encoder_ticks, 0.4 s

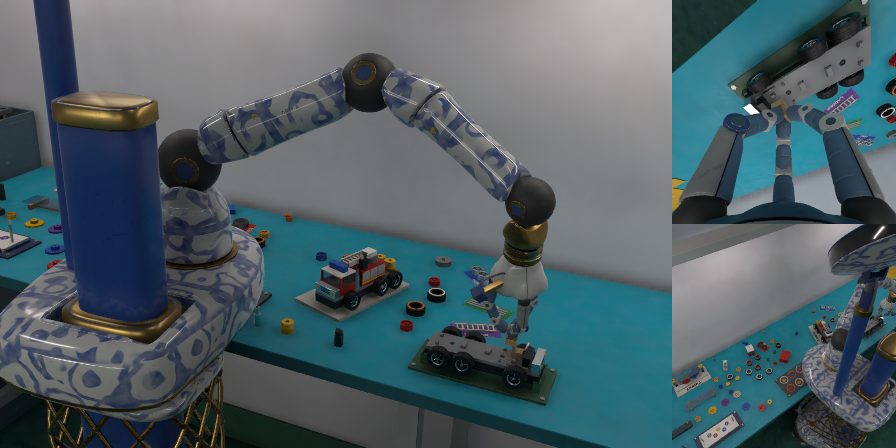R joints 69 59 -37 73 48 66 -140, 117 -569 110, 20 2 -98, 90 40 19, 2, tips 0 -8 146, 10 6 146, -6 3 145. Torso joints 587. Base. Camera -1038 -637 757, 88 29 -39, 33 -95 2
2829,2724,1624,2875,2598,2795,459,2,0,-8,146,10,6,146,-6,3,145,587,0,0,2048

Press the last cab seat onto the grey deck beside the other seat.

2825,2748,1614,2870,2628,2781,442,0,0,2,140,-7,-4,136,6,-2,137,587,0,0,2048
